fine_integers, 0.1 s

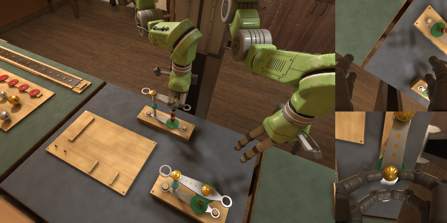R 331 89 1031, 0 0 -100, -98 -22 0, 20, tips 18 -19 130, 18 17 130, -18 6 129, -18 -6 129. L 422 395 1081, 0 0 -100, 59 -81 0, 126, tips 18 74 147, 18 -74 147, -18 -74 147, -18 74 147. Base. Camera 768 258 1540, -57 -28 -77, -45 89 1
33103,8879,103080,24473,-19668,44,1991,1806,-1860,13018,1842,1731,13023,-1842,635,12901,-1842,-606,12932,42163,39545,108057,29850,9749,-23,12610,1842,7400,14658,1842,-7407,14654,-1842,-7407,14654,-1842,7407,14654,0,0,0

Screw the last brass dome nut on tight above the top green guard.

34006,8750,103026,19050,-24977,0,493,1812,-1534,12920,1842,1211,12814,-1842,357,12758,-1842,-323,12788,42167,39511,108072,29859,9752,-27,12610,1842,7400,14657,1842,-7407,14654,-1842,-7406,14654,-1842,7408,14654,3,0,-1
